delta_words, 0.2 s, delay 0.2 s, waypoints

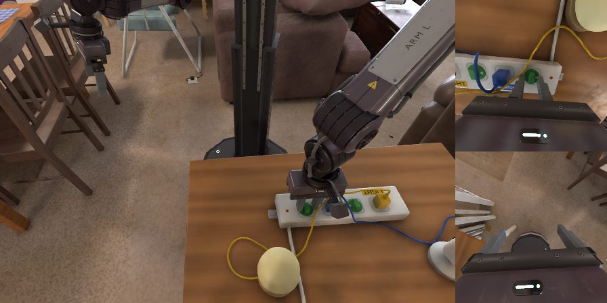R -376 398 594, -21 97 -14, -56 0 83, 110. L 165 564 298, 1 100 2, -100 1 -5, 26. Base. Camera 1382, -4 77 64, 100 5 0

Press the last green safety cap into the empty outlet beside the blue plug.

R up 1 tipaway 0 L left 1 up 35 away 38 tipaway 0 open 34 B499500500
